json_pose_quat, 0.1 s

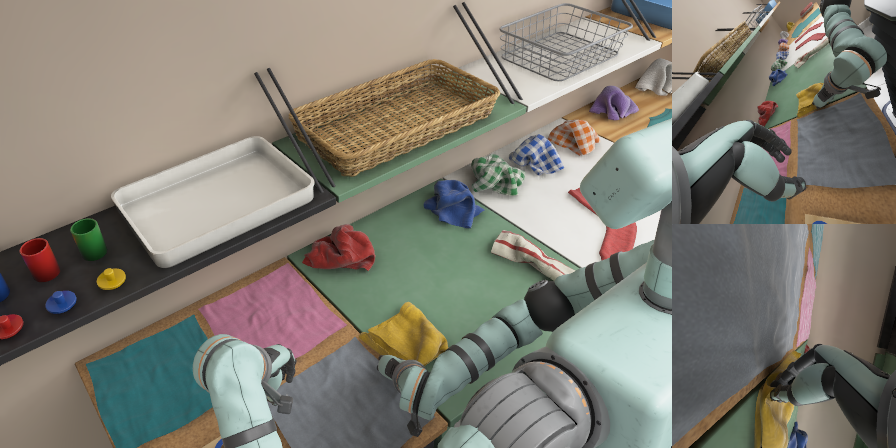R 405 94 24, 24 -66 -71, 94 34 0, 0, tips 12 36 105, 18 43 106, 5 37 105. L 392 374 215, 0 0 -100, -57 82 0, 32, tips 13 -17 105, 18 -62 105, 3 -62 105. Base. Camera -130 598 1028, 64 -42 -65, -58 -81 -4
{"right": {"position": [0.405, 0.094, 0.024], "rotation": [0.314, 0.530, 0.757, -0.219], "gripper": 0.000, "thumb": [0.012, 0.036, 0.105], "index": [0.018, 0.043, 0.106], "middle": [0.005, 0.037, 0.105]}, "left": {"position": [0.392, 0.374, 0.215], "rotation": [0.001, 0.300, -0.954, 0.001], "gripper": 0.032, "thumb": [0.013, -0.017, 0.105], "index": [0.018, -0.062, 0.105], "middle": [0.003, -0.062, 0.105]}, "base": [0.000, 0.000, 0.000]}

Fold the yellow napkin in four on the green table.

{"right": {"position": [0.404, 0.096, 0.022], "rotation": [0.313, 0.530, 0.757, -0.219], "thumb": [0.014, 0.052, 0.099], "index": [0.016, 0.031, 0.100], "middle": [0.004, 0.033, 0.102]}, "left": {"middle": [0.003, -0.061, 0.105]}}
